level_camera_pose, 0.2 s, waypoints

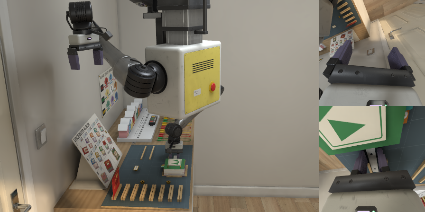R 56 829 1818, 0 100 0, -99 0 11, 29. L -258 184 1221, 3 100 -1, -62 1 -78, 94. Base. Camera 855, -1 27 96, 100 3 0
R514707705500600500401500511029 L435546555503600499438501422094 B500500500

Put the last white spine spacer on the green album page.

R514708704500600500401500511029
